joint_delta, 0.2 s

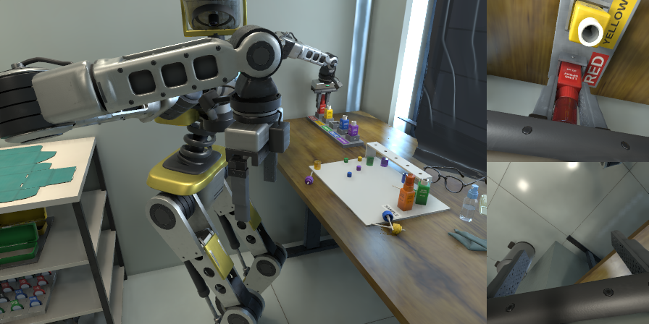R joints 33 101 -15 128 -71 99 -146, 282 -370 287, 0 0 -100, 0 100 0, 110. L joints 107 95 -136 43 -80 66 -104, 161 786 75, -12 16 -98, -80 -60 0, 27. Torso joints 387. Base. Camera 451 -810 569, -36 82 -44, 92 38 -3

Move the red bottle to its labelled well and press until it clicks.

R498498503501500502502500 L492490477491531487493490 B500500500
